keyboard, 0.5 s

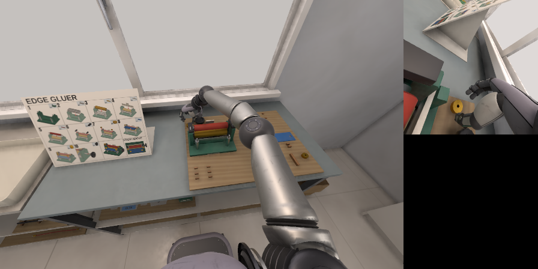R -72 493 532, 0 100 0, -92 0 38, 40, tips 12 13 104, 20 65 106, 5 66 105, -8 34 55. Base. Head -8 49. Camera 1330, 0 75 66, 100 0 0

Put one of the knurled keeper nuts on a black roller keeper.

> f23
